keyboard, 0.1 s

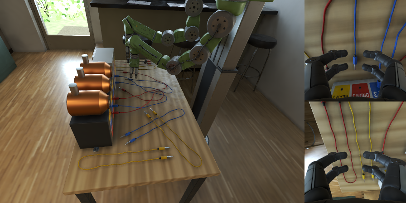R -148 576 1219, 1 100 0, 5 0 -100, 33, tips 18 -24 131, 18 25 130, -18 24 131, -18 -25 131. L -96 631 1002, -2 100 -1, -1 -1 -100, 33, tips 18 24 131, 18 -25 131, -18 -25 131, -18 25 131. Base. Camera 672, 4 66 75, 100 -6 0

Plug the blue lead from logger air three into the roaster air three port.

R> x1 L> f2 x1
